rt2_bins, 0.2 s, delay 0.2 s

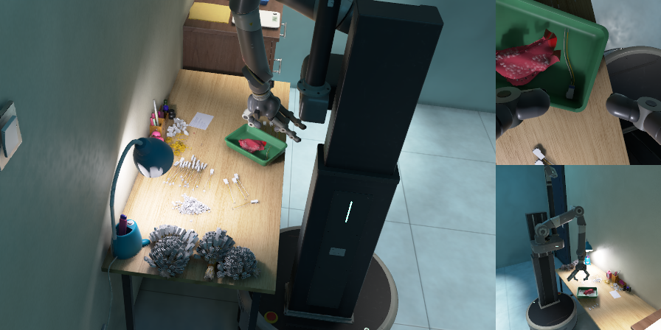R 294 259 146, 25 -21 -94, -31 -94 13, 50, tips 0 -38 160, 30 124 158, 0 35 161, -30 124 157. Camera -1324 274 1287, 77 2 -63, 10 -99 9

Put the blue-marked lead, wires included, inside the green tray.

0 131 127 134 128 120 132 171 128 128 128 128 128 128 128 128 128 128 128 128
